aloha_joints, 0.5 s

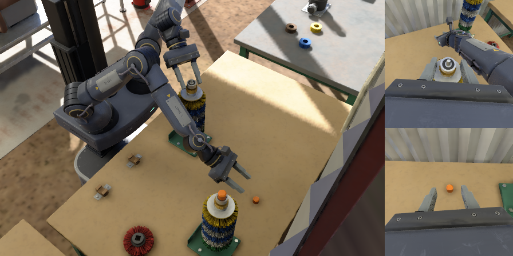R joints -40 63 -52 83 -55 -17 -106, 727 -95 805, 83 13 -54, 16 -99 0, 52. L joints 34 16 90 110 115 -48 50, 436 -1 1039, 70 -38 -60, -48 -88 0, 49. Torso joints 345. Base. Camera 971 -731 1894, -37 52 -77, 81 59 0
[0.596, 0.284, 1.572, 1.922, 2.015, -0.839, 0.878, 0.44, -0.694, 1.095, -0.907, 1.451, -0.963, -0.304, -1.846, 0.47, 0.345, 0.000, 0.000, 0.000]

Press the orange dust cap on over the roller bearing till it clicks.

[0.601, 0.283, 1.574, 1.925, 2.015, -0.837, 0.879, 0.44, -0.642, 1.087, -0.839, 1.422, -1.017, -0.288, -1.854, 0.47, 0.345, 0.000, 0.000, 0.000]
